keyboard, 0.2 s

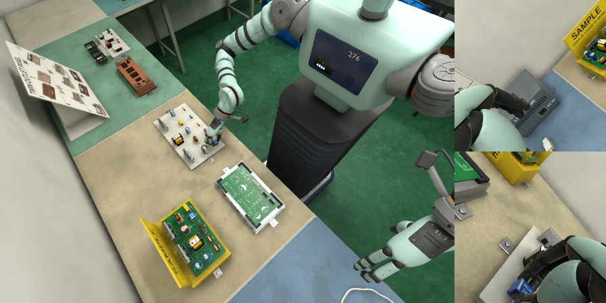R -97 735 455, -4 100 -3, -77 -5 -63, 11, tips 13 28 105, 18 51 105, 3 51 106. L 235 421 32, 0 100 0, 78 0 63, 81, tips 13 10 103, 18 -89 104, 3 -90 105. Base. Camera 767, -6 87 48, 100 7 0

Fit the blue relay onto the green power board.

R> d5 r19 s8 x11 thumb 0 1 0 middle 0 -2 0
